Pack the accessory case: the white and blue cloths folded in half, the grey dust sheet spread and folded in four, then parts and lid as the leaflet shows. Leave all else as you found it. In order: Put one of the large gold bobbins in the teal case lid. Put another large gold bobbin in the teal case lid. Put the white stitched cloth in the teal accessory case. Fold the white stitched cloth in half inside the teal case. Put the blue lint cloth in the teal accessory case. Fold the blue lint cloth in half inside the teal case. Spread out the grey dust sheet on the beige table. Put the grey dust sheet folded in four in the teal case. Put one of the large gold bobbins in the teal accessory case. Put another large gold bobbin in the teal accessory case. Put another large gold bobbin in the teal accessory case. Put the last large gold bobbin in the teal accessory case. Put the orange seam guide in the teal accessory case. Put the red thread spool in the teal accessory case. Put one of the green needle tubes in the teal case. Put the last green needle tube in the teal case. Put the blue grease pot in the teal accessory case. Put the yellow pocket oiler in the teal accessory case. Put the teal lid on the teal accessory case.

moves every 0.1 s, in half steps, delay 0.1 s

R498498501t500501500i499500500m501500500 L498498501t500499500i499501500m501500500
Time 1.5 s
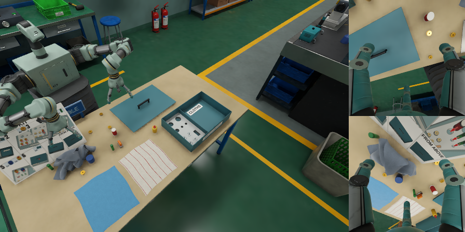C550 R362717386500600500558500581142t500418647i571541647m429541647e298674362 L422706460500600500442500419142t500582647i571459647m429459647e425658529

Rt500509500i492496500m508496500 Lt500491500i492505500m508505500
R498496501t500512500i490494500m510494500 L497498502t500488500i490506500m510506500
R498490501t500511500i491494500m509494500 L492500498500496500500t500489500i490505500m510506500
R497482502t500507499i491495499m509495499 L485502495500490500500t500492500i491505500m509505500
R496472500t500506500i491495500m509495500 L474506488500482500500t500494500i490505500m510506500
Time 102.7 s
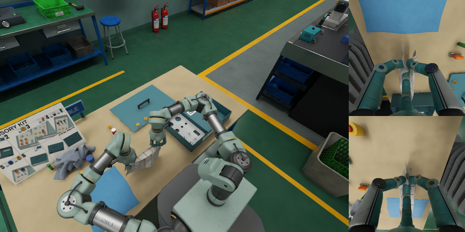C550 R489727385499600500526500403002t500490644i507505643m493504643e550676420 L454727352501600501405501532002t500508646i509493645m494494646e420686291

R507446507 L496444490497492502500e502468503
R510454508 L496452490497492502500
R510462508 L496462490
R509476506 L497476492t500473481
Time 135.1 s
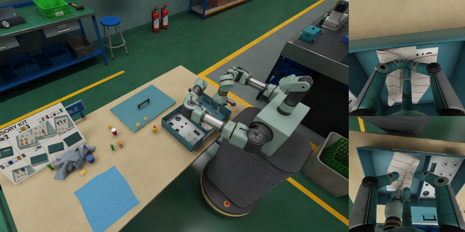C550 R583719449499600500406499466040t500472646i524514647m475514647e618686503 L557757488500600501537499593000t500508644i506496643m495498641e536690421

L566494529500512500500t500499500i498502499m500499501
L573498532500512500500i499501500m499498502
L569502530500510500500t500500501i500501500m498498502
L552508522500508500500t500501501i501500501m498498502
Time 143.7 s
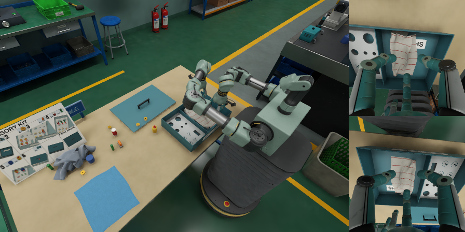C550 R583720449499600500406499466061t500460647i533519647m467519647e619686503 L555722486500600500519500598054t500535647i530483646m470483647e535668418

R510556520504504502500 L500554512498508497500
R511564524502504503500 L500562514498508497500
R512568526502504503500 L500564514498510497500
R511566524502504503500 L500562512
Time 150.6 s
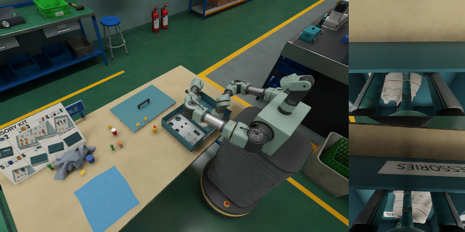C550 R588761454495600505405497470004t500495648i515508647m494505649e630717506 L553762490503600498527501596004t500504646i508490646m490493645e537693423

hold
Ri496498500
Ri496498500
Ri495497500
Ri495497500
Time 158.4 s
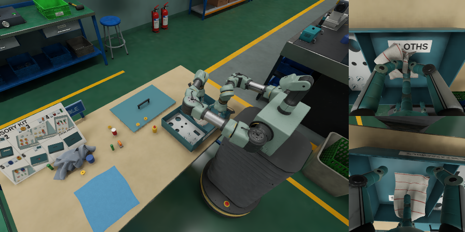C550 R590741456497600503406498465092t500446647i547528647m454528647e627702510 L556740485502600498527501596004t500505646i508490646m490493645e534679419

R526454507498488497500 L514446484
R525452505498488497500t500501500 L513444482501500502500
R526452507498488497500 L513444482501500502500
R526452507498488497500 L513444482502500503500
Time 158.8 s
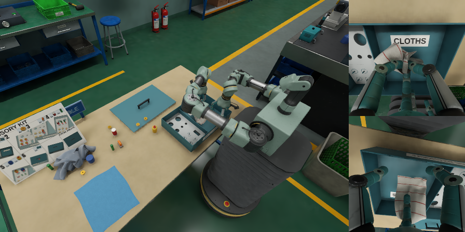C550 R594733457498600502409499458091t500446647i547527647m454527647e629697512 L558731483501600499527501596004t500505646i508490646m490493645e534673417

R527454509498488497500 L512442485
R527454509499486498500 L510440486
R527456513499486498500 L507436488
R529458515499484498500 L504432488
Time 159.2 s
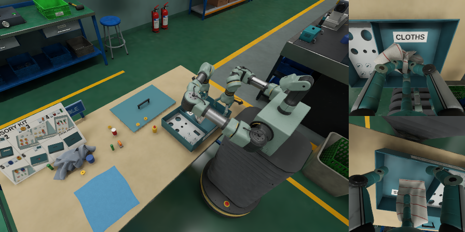C550 R598726458500600501412500452091t500447647i547527647m454527647e630691514 L560722480500600500527500596004t500505646i508490646m490493645e534667415

R531460518499484498500 L504430491
R532460520500482500500 L502428489e508462495
R532460520500482500500 L504428491
R532460520500482500500 L502428489
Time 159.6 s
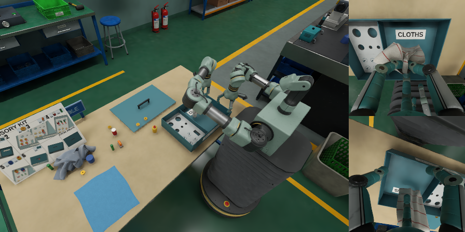C550 R603719461500600500417500444091t500447647i547527647m454527647e634686517 L560711479500600500527500596004t500505646i508490646m490493645e535659413

R532462520500482500500 L504430491
R531462518500482500500 L504432491
R528466518500484500500 L504438491
R523472514502486499500 L502448492
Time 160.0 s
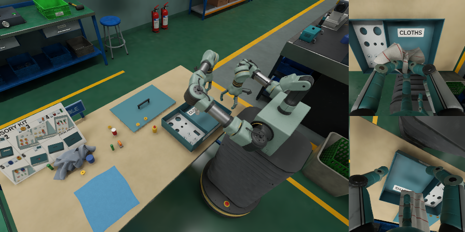C550 R608713465500600500424500435091t500447647i547527647m454527647e639681521 L560699477500600500527500596004t500505646i508490646m490493645e536652412

R518480510 L501462494
R510488505502494499500 L502476496
R506492501
L501494497
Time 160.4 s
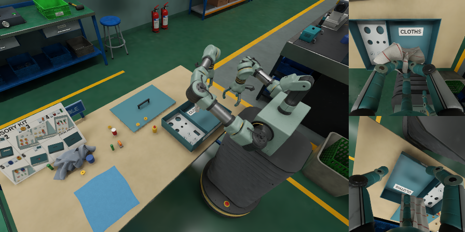C550 R611709467500600501428500431091t500447647i547527647m454527647e642677522 L560692476500600500527500596004t500505646i508490646m490493645e538647411

hold
hold
hold
hold
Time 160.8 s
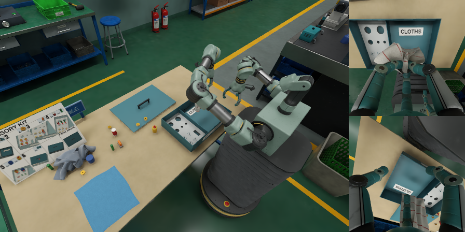C550 R611709467500600501429501430091t500447647i547527647m454527647e642677522 L560692476500600500527500596004t500505646i508490646m490493645e538647411

hold
hold
R501498497
L502498496
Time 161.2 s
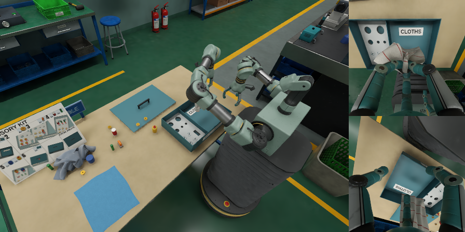C550 R611709467500600501428501430091t500447647i547527647m454527647e642677522 L560692476500600500527500596004t500505646i508490646m489493645e538647411

hold
R502498496
hold
hold
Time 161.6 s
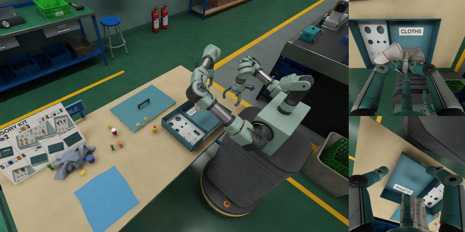C550 R611709467500600501428501430091t500447647i547527647m454527647e642677522 L560692476500600500527500596004t500504646i508490646m489493645e538647411

hold
hold
hold
hold
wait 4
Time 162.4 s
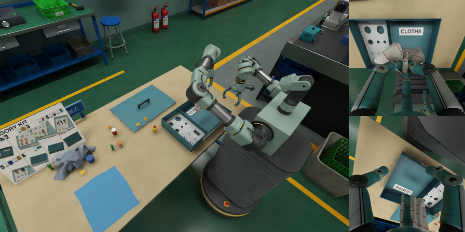C550 R611709467500600501428501430091t500447647i547527647m454527647e642677522 L560692476500600500527500596004t500504646i508490646m489493645e538647411

hold
hold
hold
hold
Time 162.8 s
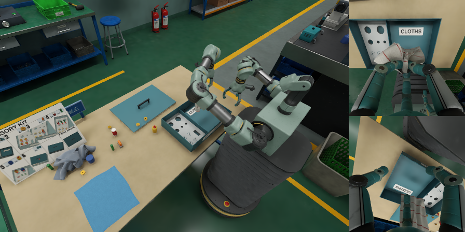C550 R611709467500600501428501430091t500447647i547527647m454527647e642677522 L560692476500600500527500596004t500504646i508490646m489493645e538647411

hold
hold
hold
hold
hold
hold
hold
hold
hold
hold
hold
hold
hold
hold
Lm532519473
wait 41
R502496499 L502496499
R502488499e501498502 L502488499e499496503
R502476499e501484502 L502474499e499482503
R501460497e501468502 L502458499e499466503
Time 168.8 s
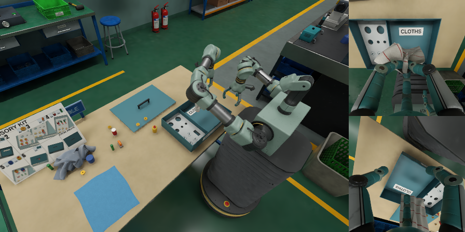C550 R611709467500600501428501430091t500447647i547527647m454527647e642677522 L560691476500600500527500596004t500504646i508490646m489493645e538647411

R501444497e504450502 L502444499e501452502
R502434496e504440502 L502436496e504444502
R503436498e504442502 L503436498e504444502
R502442499e504446502 L503442498e501446502
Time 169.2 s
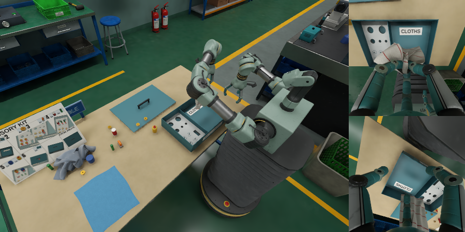C550 R611701467500600501428501430091t500447647i547527647m454527647e642669522 L560683476500600500527500596004t500504646i508490646m489493645e538639411

R502442499e504446502 L502442499e499446503
R502442499e504446502 L502442499e499446503
R501440497e504444502 L501440497e499444503
R501442497e504446502 L502442496e499446503
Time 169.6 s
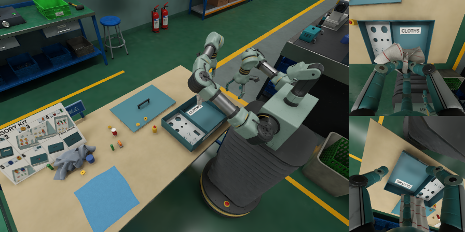C550 R611691467500600501428501430091t500447647i547527647m454527647e642660522 L560673476500600500527500596004t500504646i508490646m489493645e539630411

R501442497e504444502 L502442496e499446503
R503440498e504444502 L503440498e501446502
R503442498e505446504 L502442499e499448503
R503442498e505446504 L502442499e499446503
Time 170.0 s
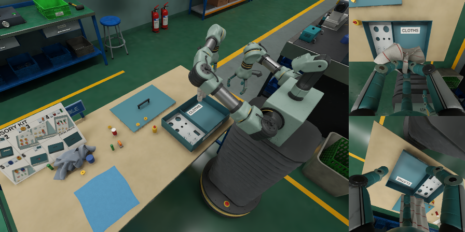C550 R611681467500600501428501430091t500447647i547527647m454527647e641650522 L560664476500600500527500596004t500504646i508490646m489493645e538620411

R502450499e505452504 L502448499e498450504
R501460497e505460504 L502458499e495458503
R501476497 Le497476502
hold
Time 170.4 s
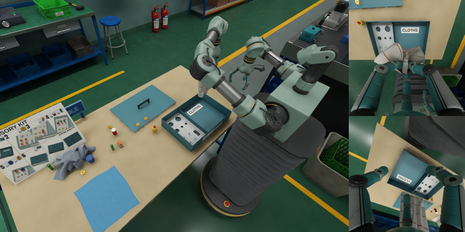C550 R611673467500600501428501430091t500447647i547527647m454527647e642641522 L560655476500600500527500596004t500504646i508490646m489493645e538611411

hold
hold
hold
L503494498
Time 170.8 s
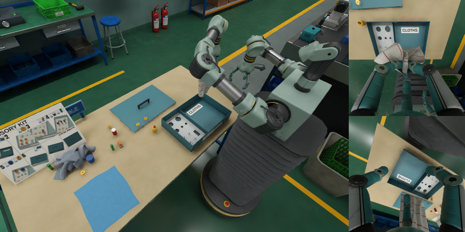C550 R611672467500600501428501430091t500447647i547527647m454527647e641640522 L560654476500600500527500596004t500504646i508490646m489493645e538610411

hold
R503496498
hold
hold
hold
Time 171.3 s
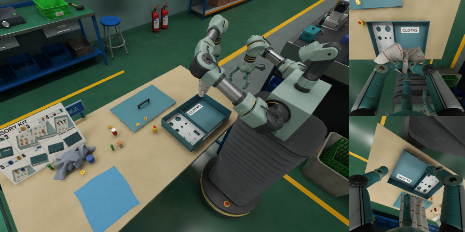C550 R611671467500600501428501430091t500447647i547527647m454527647e641640522 L560654476500600500527500596004t500504646i508490646m489493645e538610411

hold
Rt500505500i497498499m503498499
R502498499498498501500t500512500i491494499m509494499
R503502505498492504500t500512500i490494500m510494500
R504506510495486508500t500512500i490494500m510494500
R506510517494478513500t500507500i490494500m510494500
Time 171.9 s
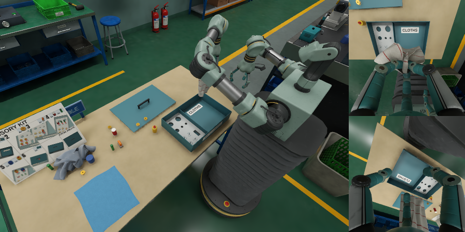C550 R611672467500600500429500429073t500457647i539523646m461522646e642640522 L560654476500600500527500596004t500504646i508490646m489493645e538609411

R510512522491472515500t500505500i496498500m504498500
R510516527490466518500t500504500i496498500m504498500
R509518530490464518500t500504499i496498499m504498499
R509518530491462520500t500512496i485491495m515491495
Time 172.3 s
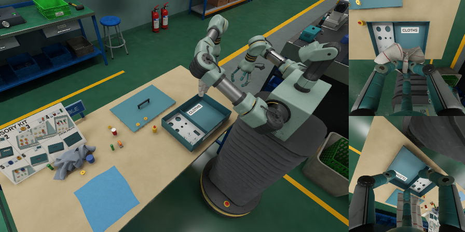C550 R612674470492600495441491420056t500465647i532518647m469518647e650645526 L560654476500600500527500596004t500504646i508490646m489493645e538609411

R508518528491462520500t500503499i496498499m504498499
R508518528489462519500t500497501i502501501m497501501
R507518529489462519500
R508518531489464519500
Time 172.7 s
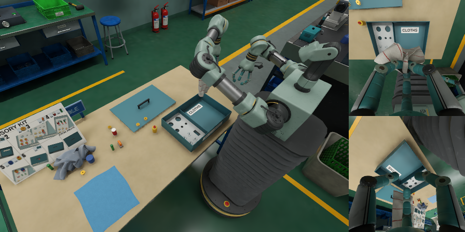C550 R613677475483598487462481410042t500470645i525515645m475514645e662652531 L560654476500600500527500596004t500504646i508490646m489493645e538609411

R508518531491464520500m499501501
R507520529491464520500
R507520529491462520500
R507520529489462519500
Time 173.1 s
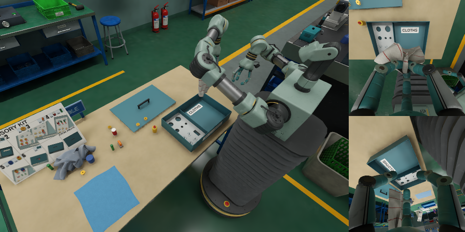C550 R614681481476594477484472405049t500467646i528516646m471516647e675659533 L560654476500600500527500596004t500504646i508490646m489493645e538609411

R505518530489464519500
R504518528490464521500
R498516527491466523500
R493514526491468527500
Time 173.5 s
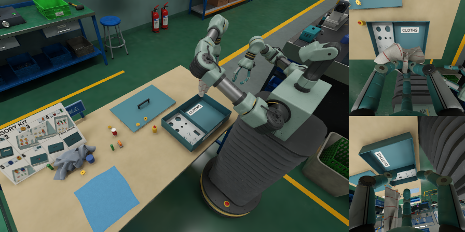C550 R614684486472589465508466406049t500467646i528516646m472516647e686665533 L560654476500600500527500596004t500504646i508490646m489493645e538609411

R485510524492472529500
R476508522493476533500
R470506519492478536500
R465504520490480537500
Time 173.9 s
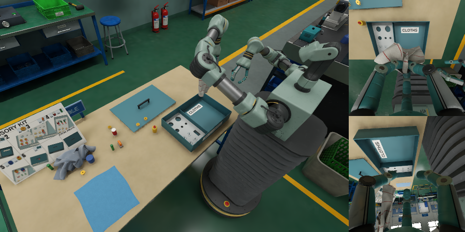C550 R612687490465582455530465411049t500467646i528516646m472516647e694670531 L560654476500600500527500596004t500504646i508490646m489493645e538609411

R465504520490480537500
R465504523491480539500
R465504520491480539500
R464504521491480539500
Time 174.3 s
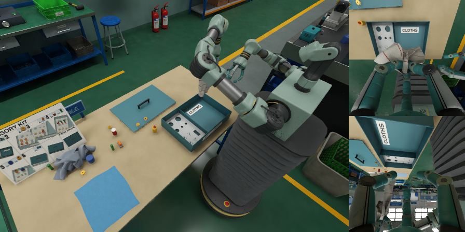C550 R606688494454571446548469418049t500467646i528516646m472516647e696676529 L560654476500600500527500596004t500504646i508490646m489494645e538609411

R465504520490480537500
R464504521492482536500
R464504521492482536500
R462504519491480539500
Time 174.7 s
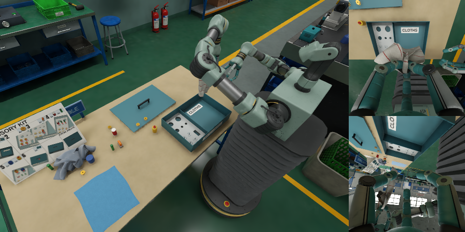C550 R600688498447557437563477426049t500467646i528516646m472516647e696682527 L560654476500600500527500596004t500504646i508490646m489494645e538609411

R464504518491480539500
R464506518490480537500
R465506515492482536500
R464508504492484529500
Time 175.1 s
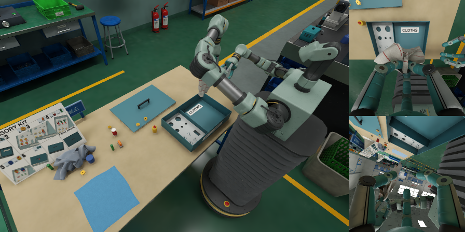C550 R594689502444542429575489435049t500467646i528516646m472516647e691687525 L560654476500600500527500596004t500504646i508490646m489494645e538609411

R466508491495488522500
R468510475497492514500
R470510467
R476510466
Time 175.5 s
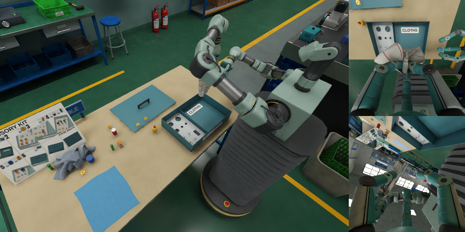C550 R588690502445531423581499441049t500467646i528516646m472516647e684691523 L560654476500600500527500596004t500504646i508490646m489494645e538609411

R481508470e478518488
R489504479
R494500487
hold
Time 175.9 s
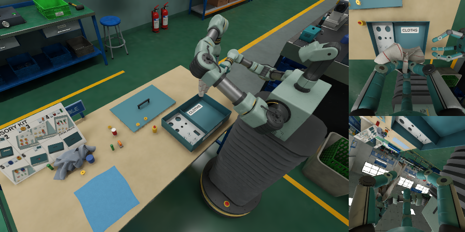C550 R584692497445530422581499442049t500467646i528516646m472516647e681694521 L560654476500600500527500596004t500504646i508490646m489494645e538609411

R500498496
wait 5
R500496496
hold
hold
hold
hold
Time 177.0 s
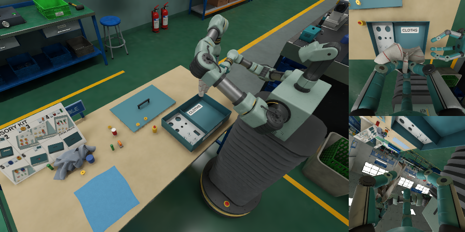C550 R584692497445530422581499442049t500467646i528516646m472516647e681694521 L560654476500600500527500596004t500504646i508490646m489494645e538609411

hold
R498498494
R494502487
R490506480
R485508476
R483508473
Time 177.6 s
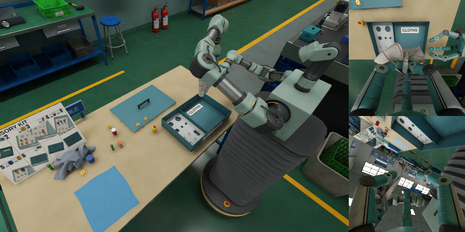C550 R582693495445530422581500442049t500467646i528516646m472516647e680695521 L560654476500600500527500596004t500504646i508490646m489494645e538609411

R482508471501500502500
R481510470
R481510470
R482510471
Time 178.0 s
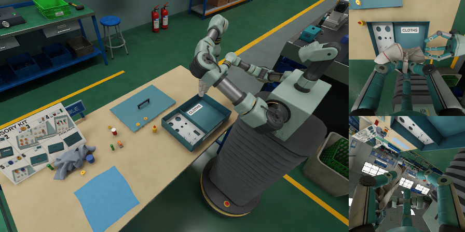C550 R579695491445530422581500442049t500467646i528516646m472516647e678697519 L560654476500600500527500596004t500504646i508490646m489494645e538609411

R482510471
R482510471502500499500
R483510473
R484508475
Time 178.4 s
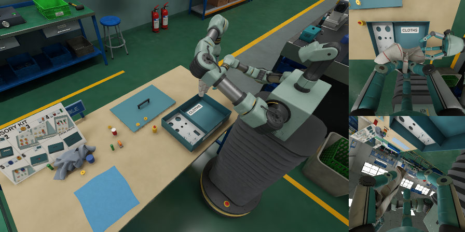C550 R576697487445531422581500442049t500467646i528516646m472516647e675699517 L560654476500600500527500596004t500504646i508491646m489494645e538609411

R488504481
hold
R498498494
hold
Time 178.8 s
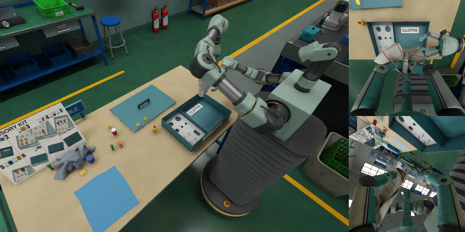C550 R574699484445531423581500442049t500467646i528516646m472516647e673700516 L560654476500600500527500596004t500504646i508491646m489494645e538609411

R501498497
R501498497
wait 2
R498498497t500504501i497498501m505497500
R497498495
R494498494t500505500i496498500m505497500
R494500494t500506500i495497500m505497500
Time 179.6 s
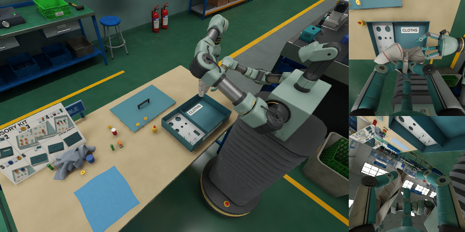C550 R573699484445531423581500442043t500470647i526515647m475514647e672700516 L560654476500600500527500596004t500504646i508491646m489494645e538609411

Rt500506500i495497500m505497500
Rt500506500i495497500m505497500
Rt500506500i495497500m505497500
R501496497t500506500i495497500m505497500
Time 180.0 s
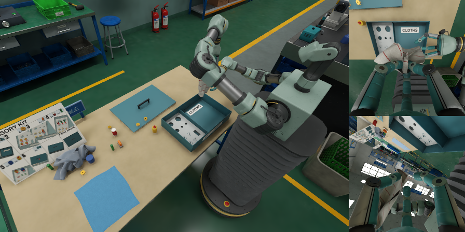C550 R572699483445531423581500442030t500477647i521512647m480511647e672700516 L560654476500600500527500596004t500504646i508491646m489494645e538609411

Rt500506500i495497500m505497500
Rt500506500i495497500m505497500
Rt500506500i495497500m505497500
Rt500506500i495497500m505497500
